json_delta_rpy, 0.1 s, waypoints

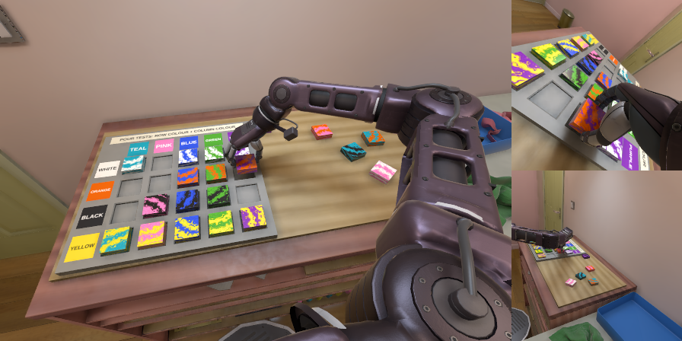R 473 -227 948, -1 0 -100, 37 93 0, 47, tips 13 9 105, 20 69 105, 5 69 105, -9 35 47, -18 35 43. Base. Head -31 49. Camera 117 -43 1379, 55 -34 -76, -52 -86 0

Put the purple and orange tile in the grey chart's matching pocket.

{"arm": {"position": {"x": 6.2, "y": 7.7, "z": -7.6}, "rotation": {"roll": -0.1, "pitch": -0.4, "yaw": 0.3}, "grip": 0.41, "thumb": {"thumb_x": 1.0, "thumb_y": 19.2, "thumb_z": -3.1}, "index": {"index_x": -0.9, "index_y": -9.9, "index_z": -0.9}, "middle": {"middle_x": -0.2, "middle_y": -9.9, "middle_z": -1.9}, "ring": {"ring_x": 0.8, "ring_y": -0.7, "ring_z": 0.5}, "little": {"little_x": 0.6, "little_y": -0.9, "little_z": 0.9}}, "base": {"forward": 0.1, "left": 0.0, "turn_left": 0.0}, "head": {"pan": 1.0, "tilt": -0.2}}
